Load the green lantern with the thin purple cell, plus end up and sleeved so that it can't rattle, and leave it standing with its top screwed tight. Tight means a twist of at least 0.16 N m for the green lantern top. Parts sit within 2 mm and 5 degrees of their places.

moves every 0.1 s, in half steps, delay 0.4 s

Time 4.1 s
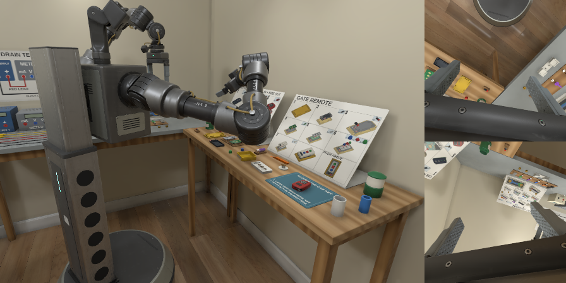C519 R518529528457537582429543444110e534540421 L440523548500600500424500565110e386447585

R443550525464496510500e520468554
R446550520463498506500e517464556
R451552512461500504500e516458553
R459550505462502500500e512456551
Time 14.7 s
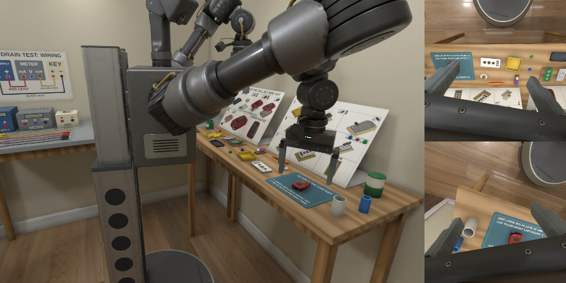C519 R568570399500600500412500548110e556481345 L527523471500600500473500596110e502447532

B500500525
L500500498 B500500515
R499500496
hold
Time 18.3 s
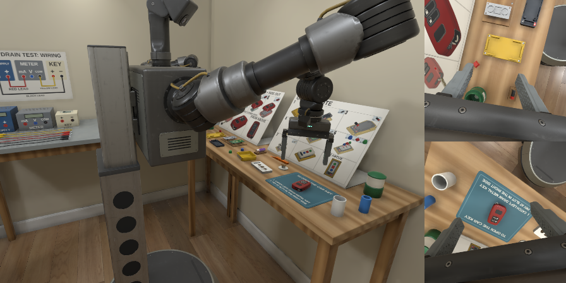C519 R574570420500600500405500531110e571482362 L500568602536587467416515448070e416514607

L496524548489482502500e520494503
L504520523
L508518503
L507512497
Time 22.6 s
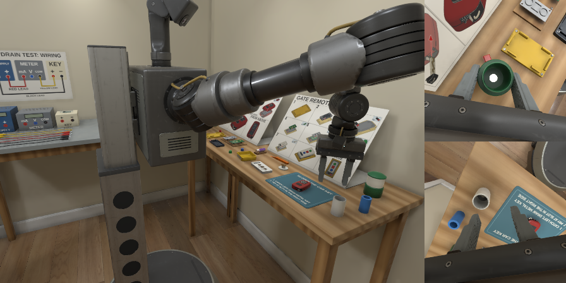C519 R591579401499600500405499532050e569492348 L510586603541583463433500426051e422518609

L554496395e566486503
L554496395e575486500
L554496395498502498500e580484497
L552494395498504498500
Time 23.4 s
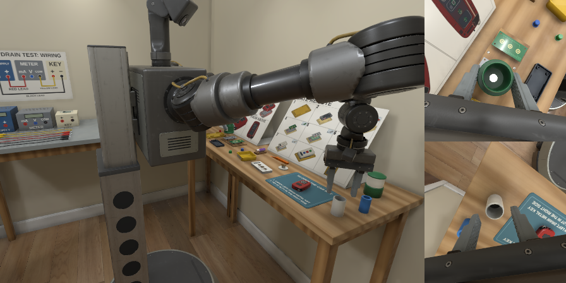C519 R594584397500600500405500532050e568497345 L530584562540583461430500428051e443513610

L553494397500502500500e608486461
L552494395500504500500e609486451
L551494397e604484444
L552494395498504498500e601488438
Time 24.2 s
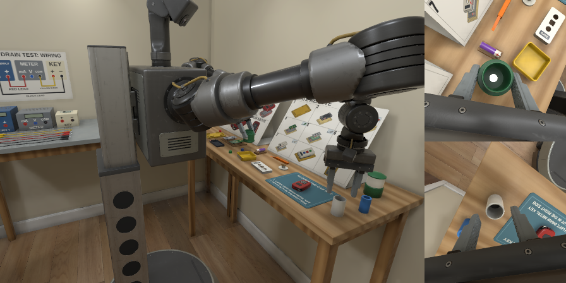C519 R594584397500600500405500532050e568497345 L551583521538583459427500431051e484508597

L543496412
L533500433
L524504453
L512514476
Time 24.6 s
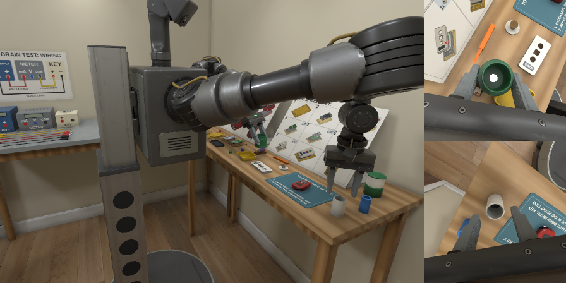C519 R594584397500600500405500532050e568497345 L562582500538583458426500433051e503506582

L504518490
L500514500
L500506500500502500500
hold
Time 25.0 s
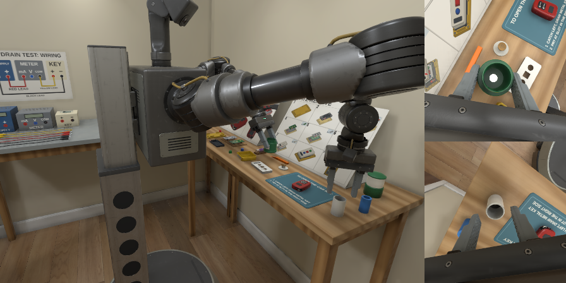C519 R594584397500600500405500532050e568497345 L568583487537583458425500433051e515507569

hold
hold
L498516500
L498534500
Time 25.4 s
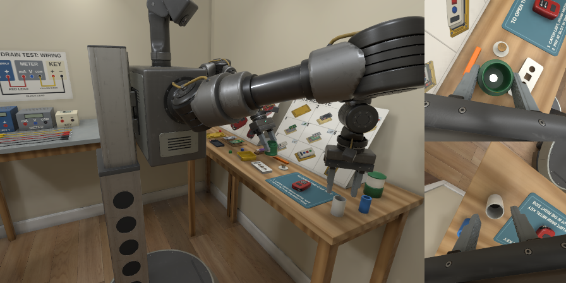C519 R594584397500600500405500532050e568497345 L568585487537583458425500434051e515509569

L500542500e507526497
L502538500
L500530500
L498520500
L498510500
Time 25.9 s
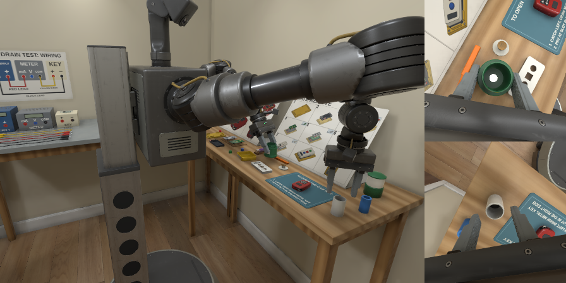C519 R594584397500600500405500532050e568497345 L568588487537583458425500434051e516511569

hold
L500500500
hold
hold
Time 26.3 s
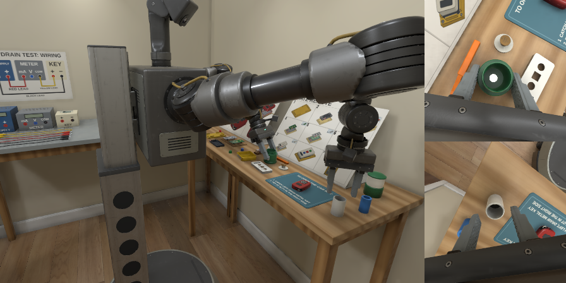C519 R594584397500600500405500532050e568497345 L568594487537583458425500434051e516515568

L500500500500500500515
hold
hold
hold
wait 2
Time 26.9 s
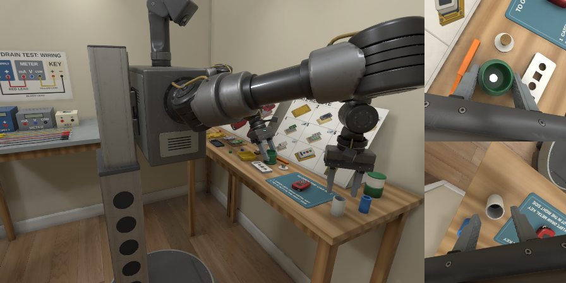C519 R594584397500600500405500532050e568497345 L568595487537583458425500434051e517516568

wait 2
R500512500 L497476504
R502524500 L492454509
R502528500 L483444530
R500524502500500500477 L471452552
R500514502 L461470579
L457486592e429488575
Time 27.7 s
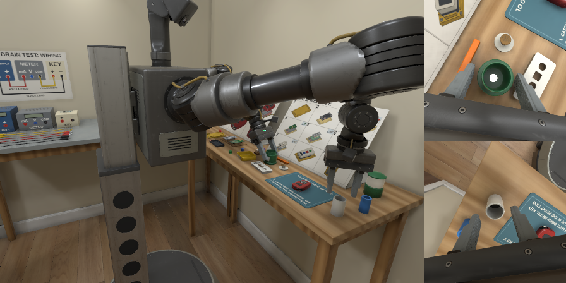C519 R594585397500600500405500532050e569497345 L568594487537583458425500434066e516515568

L455498592e425496573
L460500581e431500562
R498500500500500500492 L470502560e446502546
L479500543
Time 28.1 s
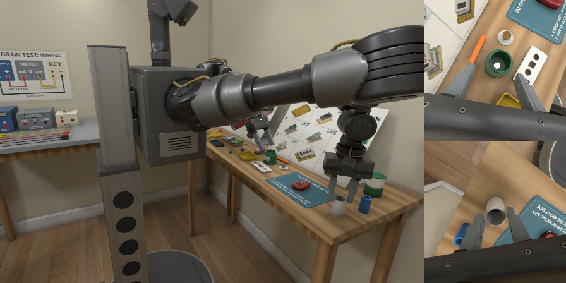C519 R594590397500600500405500532032e570499346 L563584496537583458425500434066e509508577

R500500500 L490500523
L496500510
R500500498500500500504
hold
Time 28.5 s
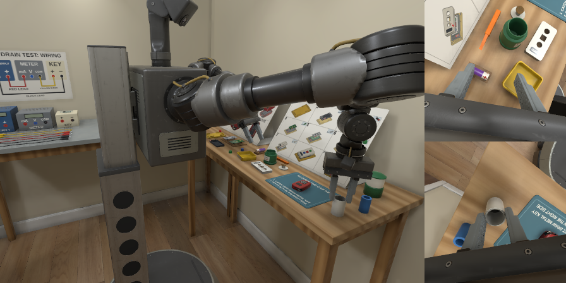C519 R594589397500600500405500532032e570499346 L555584512537582457425500434066e495508590

R500500500
hold
hold
hold
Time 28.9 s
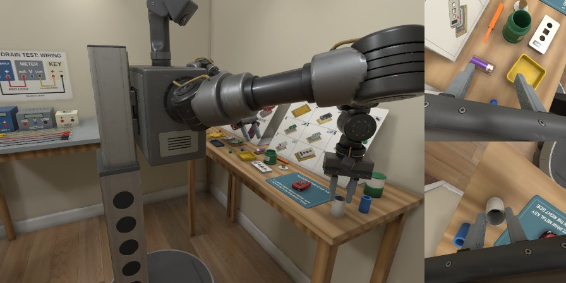C519 R594590397500600500405500532032e570499346 L554584515537583458425500434066e493508592

R497478504
R495458515
R486454548e509462534
R474468583e524458565
R468478606e533460584
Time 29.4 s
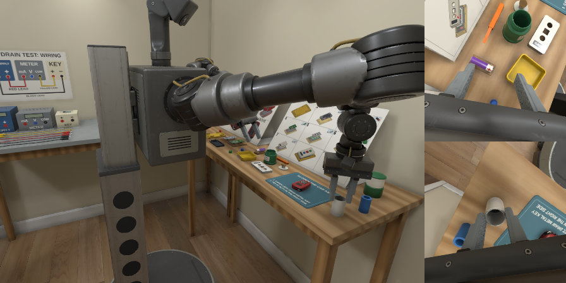C519 R594590397500600500405500532032e570499346 L554584515537583458425500434066e493508592

R465482612e533466593
R465484612e531468598
R464484610e526470602
R465484612e520474603
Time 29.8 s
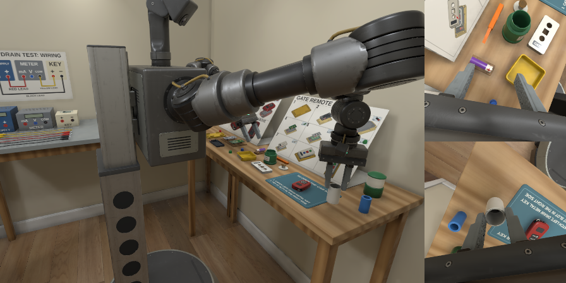C519 R592582405500600500405501532032e572493352 L554584515537583458425500434066e493508592

R465484612e515480604
R466484610e509480605
R466482610e503480608
R466484610e497482607
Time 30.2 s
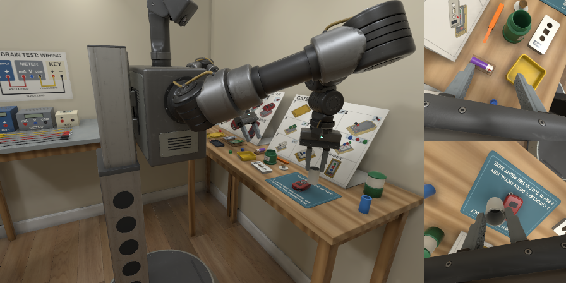C519 R585579427500600499405500532032e578487371 L554584515537583458425500434066e493508592

R466484610e491486606
R465484612e485488607
R466484608
R469484604
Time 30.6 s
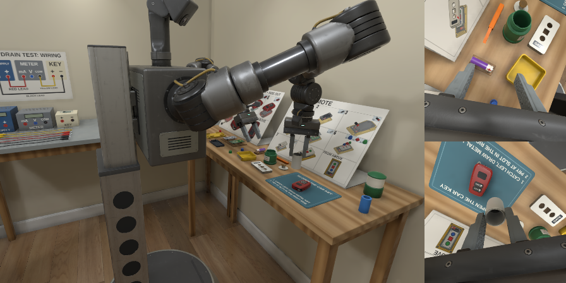C519 R579576449500600499405500532032e580482393 L554584515537583458425500434066e493508591

R473486593
R478492573
R483500554
R492510527
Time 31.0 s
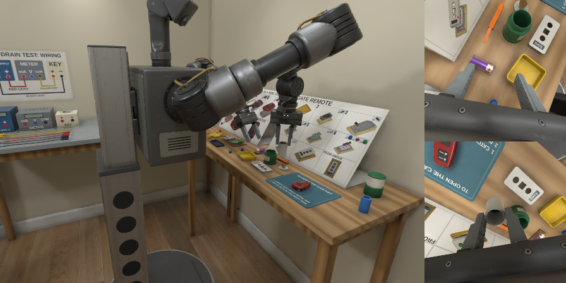C519 R571572474500600499405500532032e576480419 L554584515537583458425500434066e493508591

R496518510
R500516500
hold
hold
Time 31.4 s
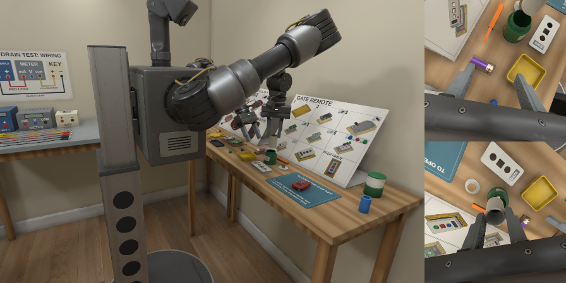C519 R567571487500600499405500532032e573481430 L554584515537583458425500434066e493508591

hold
R500508500e500500502
R502516500500500502500e502506502
R502520500e504510503
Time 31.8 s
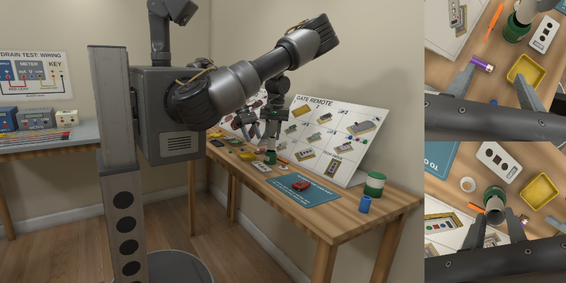C519 R567574488500600500405500532032e574482430 L554584515537583458425500434066e493508591

R502518500
R500522498
R498528498
R498532500
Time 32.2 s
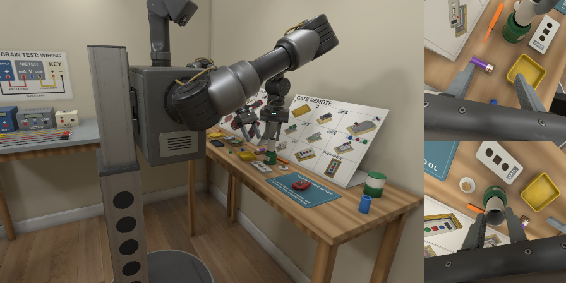C519 R567576488499600500405499532032e574483431 L554584515537583458425500434066e493508592

R500532500
R500530500
R500526500
R500516500
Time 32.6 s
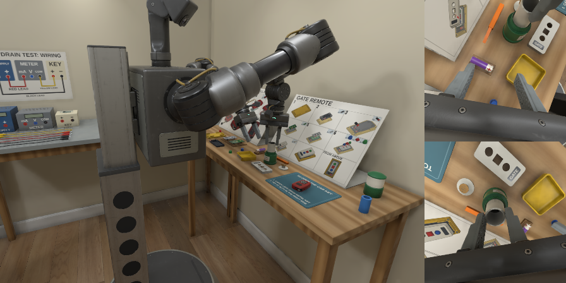C519 R567581488499600500405499532032e575487432 L554584515537583458425500434066e493508592

hold
hold
hold
R500500500500500500511
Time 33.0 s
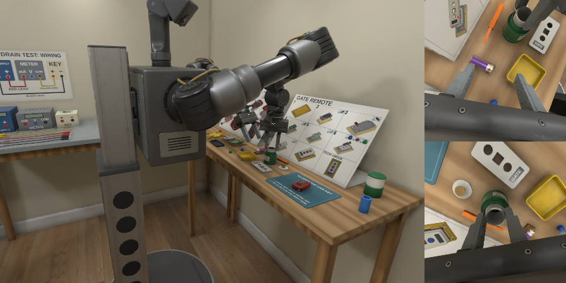C519 R567587488499600500405499532032e577490433 L554584515537583458425500434066e493508592

hold
hold
hold
hold
hold
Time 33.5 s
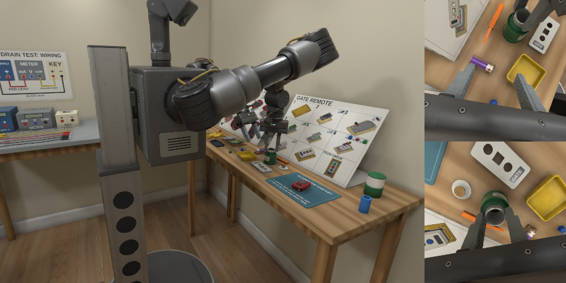C519 R567587488499600500405499532041e577491433 L554584515537583458425500434066e493508592

R503478492
R509460479
R529464448e509470443
R544484418e520482416
R555498398e524492401
R560502392500500500500e521498394
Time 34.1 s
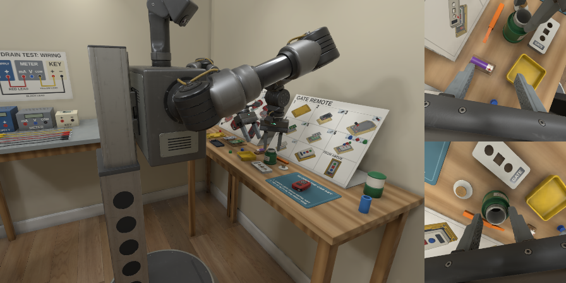C519 R568584487499600500405499532043e577490432 L554584515537583458425500434066e493508592

R560500394e515498395
R558500396e511504396
R556500396e504502399
R558500394e500506403
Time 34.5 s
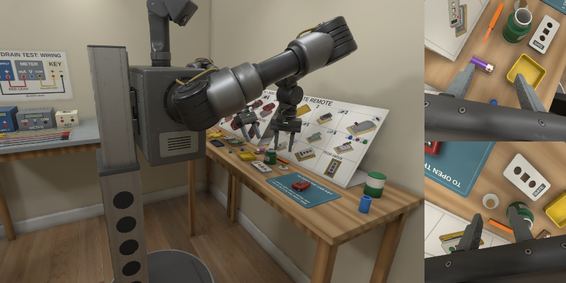C519 R578581468499600500405499532043e581486412 L554584515537583458425500434066e493508592

R558500394e494504402
R558500396e491508409
R558500396e486506413
R558500396
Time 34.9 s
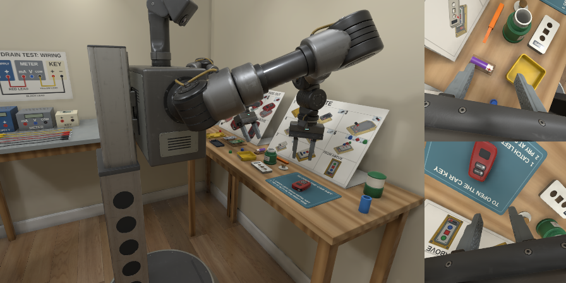C519 R589581448499600500405499532043e582486392 L554584515537583458425500434066e493508592

R558498396
R558500394e486528423
R555500402e487530433
R551502409498500498500e486522447
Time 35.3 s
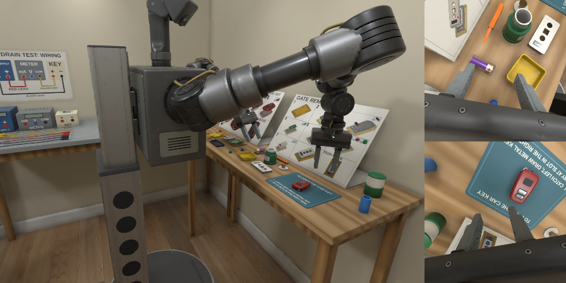C519 R599581430499600500405499532043e580488378 L554584515537583458425500434066e493508592

R540504428
R528506450
R514514474
R506520489
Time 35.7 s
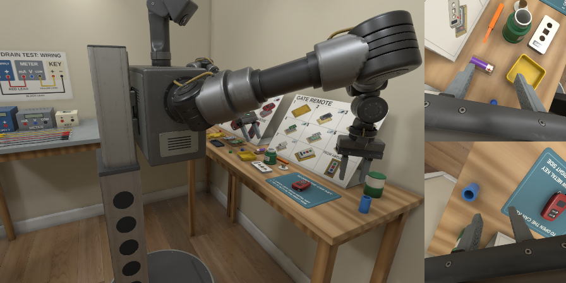C519 R611581407499600500405499532043e576493361 L554584515537583458425500434066e493508592

hold
R500506500
hold
hold
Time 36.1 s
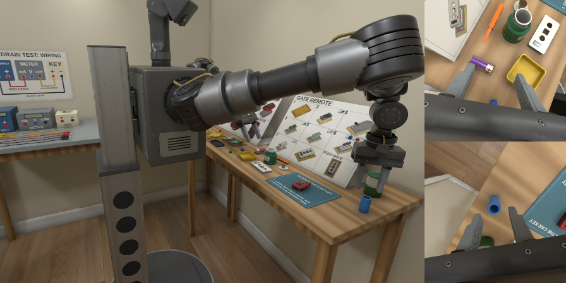C519 R615583400500600500405500531043e576495358 L554584515537583458425500434066e493508592

hold
R502512502
R502524502
R502530502
R500524500
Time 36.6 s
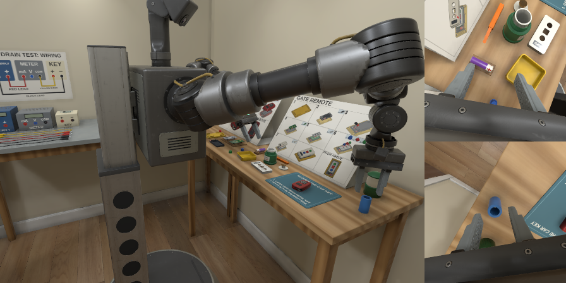C519 R615585400500600500405500531043e576496358 L554584515537583458425500434066e493508592

R500514500
hold
hold
R500500500500500500477
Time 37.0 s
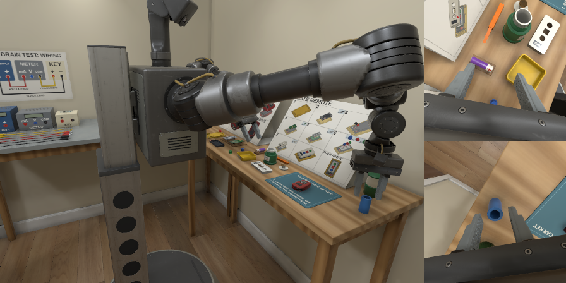C519 R616590401500600499405500532043e577498359 L554584515537583458425500434066e493508592

hold
hold
hold
hold
hold
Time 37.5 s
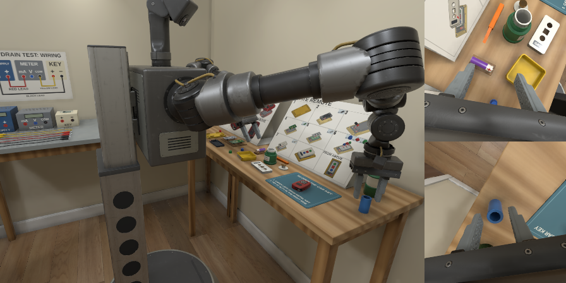C519 R616590401500600500405500531042e577499359 L554584515537583458425500434066e493508592

R500500500500500500493
hold
R500500500500500500504
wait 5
R497476506
R489456516
R472452548
R453466579500500500500
R445476600
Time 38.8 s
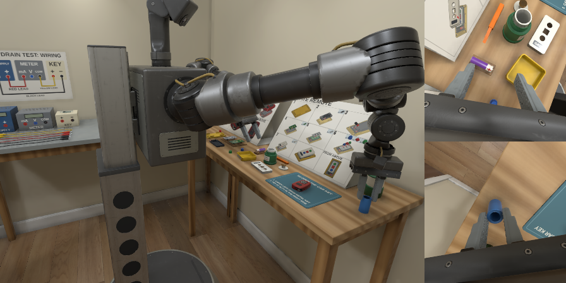C519 R616590400500600499405500532025e577498359 L554584515537583458425500434066e493508592

R442482606
R440484606e517478572
R440482606e514474577
R440480606e511474583
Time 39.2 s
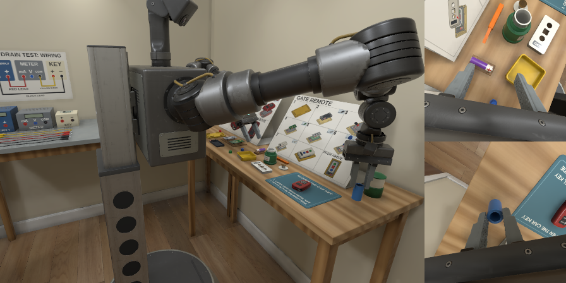C519 R611583409500600500405501532025e577495362 L554584515537583458425500434066e493508592

R440480606e508480586
R440482604e506482590
R442482606e501480595
R442482604
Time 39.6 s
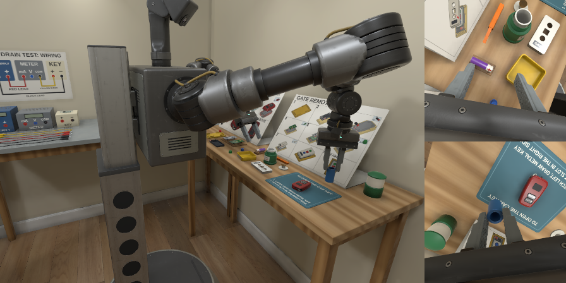C519 R599579429500600499405501532025e581490375 L554584515537583458425500434066e493508592

R440482606
R440482606
R442482606
R445484600e474486597
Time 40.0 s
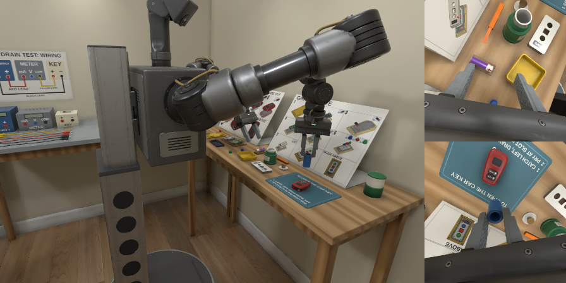C519 R587575453500600499405500532025e581485398 L554584515537583458425500434066e493508591

R446484593
R457490574500500500500
R469496552
R485510528
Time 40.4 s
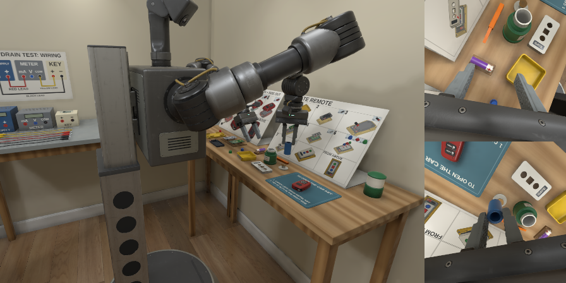C519 R577572471500600499405500532025e580484413 L554584515537583458425500434066e493508591

R494518511
R500516502
R500508500
hold
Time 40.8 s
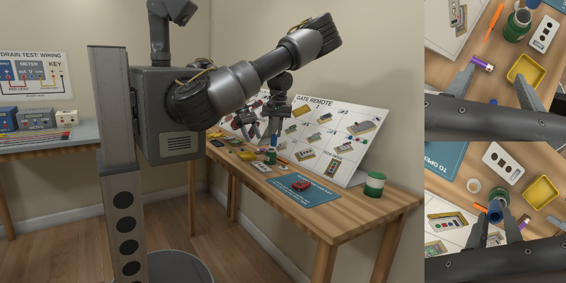C519 R567570487500600499405500532025e574483430 L554584515537583458425500434066e493508592

hold
hold
R500510498
R500520498
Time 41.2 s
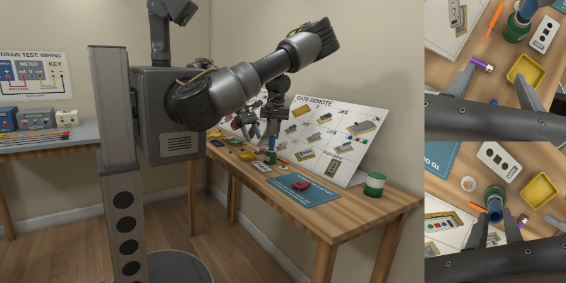C519 R567573488500600499405500532025e575484430 L554584515537583458425500434066e493508592

R500526498
R500524500
R500530500
R500534500
R500536500
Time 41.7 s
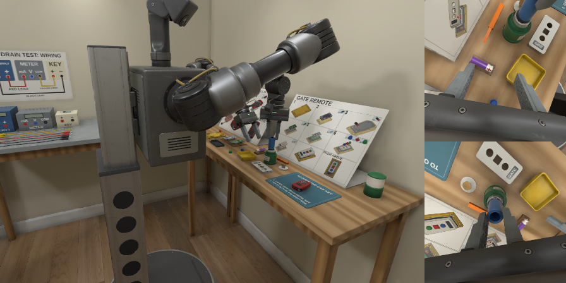C519 R567575488500600499405500532025e575485430 L554584515537583458425500434066e493508592

R500534500e505516505
R500522500
hold
hold
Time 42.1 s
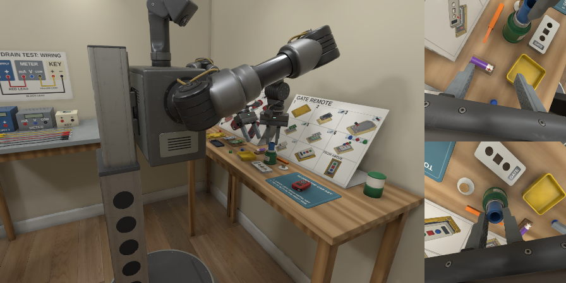C519 R567581488500600499405500532025e577491432 L554584515537583458425500434066e493508592

hold
hold
R500498500500500500510
hold
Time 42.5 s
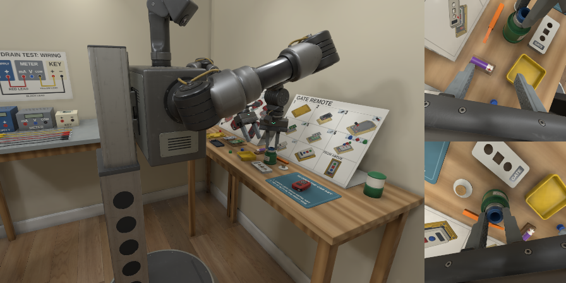C519 R567585488500600499405500532025e577492433 L554584515537583458425500434066e493508592

hold
hold
hold
hold
R499480492500498500535 L500500498511510494463
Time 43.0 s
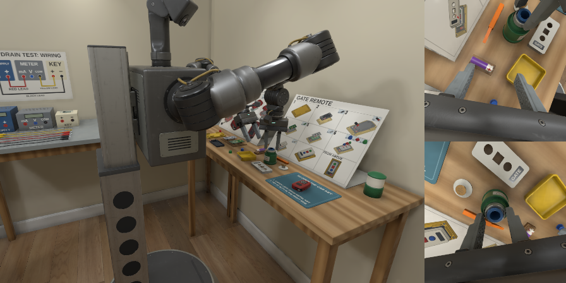C519 R567585488500600499405500532035e577492432 L554584515537583458425500434066e493508592

R500462478500496500500 L500502498522522487500
R504462440502490500500 L499502496536538480500
R506480404502484500500 L499502494545546475500
R511492382500482500500e522486390 L501500492551554474500
R515494381500480500500e514484389 L501502492554556478500
R525494383500478502500 L499502496556556481500
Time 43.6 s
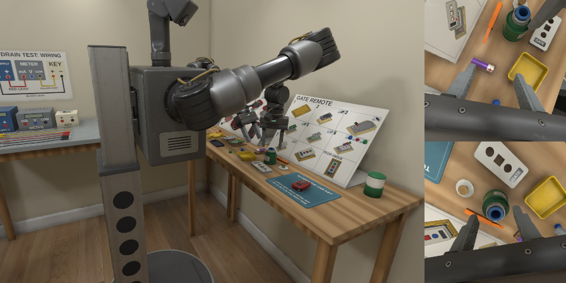C519 R567582487500600499405500530064e577489430 L554585515538584461421507439056e494507590

R535494388498474502500 L499502496556556483500
R548494392498474500500 L499502496555556487500e542454428
R562494397498472500500 L501502496556558491500
R574494405500472500500 L501500496558558495500
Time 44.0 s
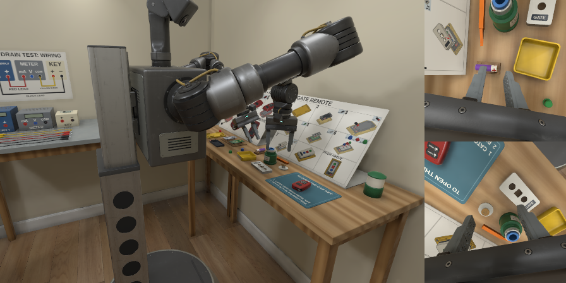C519 R569579466500600500402500519070e581486410 L554585514541588475409535477029e501500582

R583494414500472500500e487508417 L499500494555556497500
R593494428500472500500e488504437 L499500496557556501500
R601494440498472500500 L499502496554556503500
R609492453498472498500 L498502498552552506500
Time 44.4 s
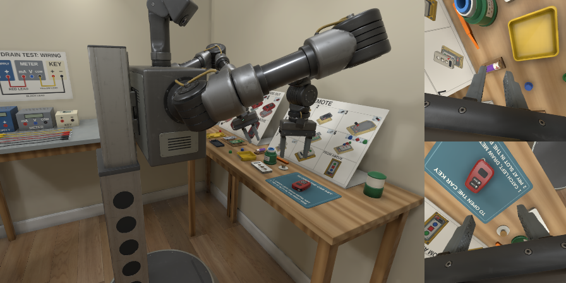C519 R578577444500600500400500501070e581487387 L554586513543590493414543528029e509491568

R613494464498474498500 L498502498545544507500
R619494479500476498500 L500502498536534506500
R619494491500478498500 L500506498522522504500
R613494502498480498500e516502574 L504514503510510502500
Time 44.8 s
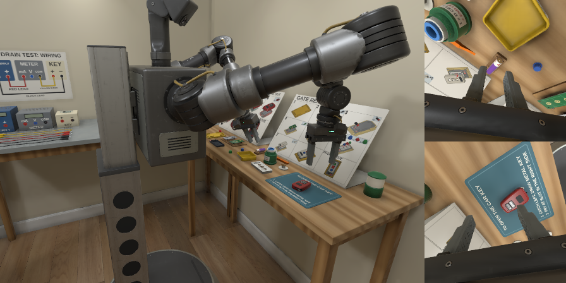C519 R596576429499600500402499482070e579488373 L554586512544589510435524572029e517485552

R606496509498482498500e516502588 L503520505
R586498510498486498500 L502516502
R562504508500490498500 L500506500500500500500
R534514504
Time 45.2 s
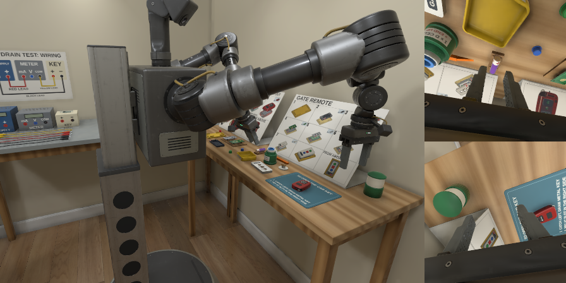C519 R621575423499600501407499464070e582490381 L554586511545587521456501590029e521484539

R514520502500498498500
R504516503
hold
hold
